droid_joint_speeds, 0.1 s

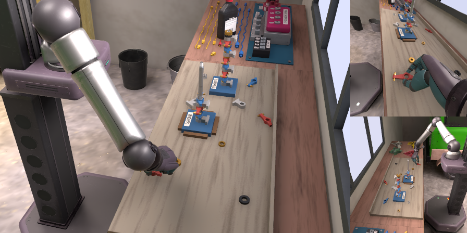R joints 60 64 22 87 14 60 -105, 401 -200 66, -31 20 -93, 55 84 0, 10, tips 15 30 124, 15 63 125, 7 45 63, -10 42 57, -22 42 51. Torso joints 704. Base. Camera 661 -987 864, -20 78 -59, 97 24 0

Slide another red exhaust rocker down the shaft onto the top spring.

[-0.24, -0.26, 0.11, -0.04, -0.24, 0.44, -0.05, 1.00, 0.000, 0.000, 0.000, 0.000, 0.000, 0.000, 0.000, 0.000, 0.000, 0.000, 0.000, 0.000, 0.000, 0.000, 0.000, 0.000, 0.000, 0.000, 0.00]
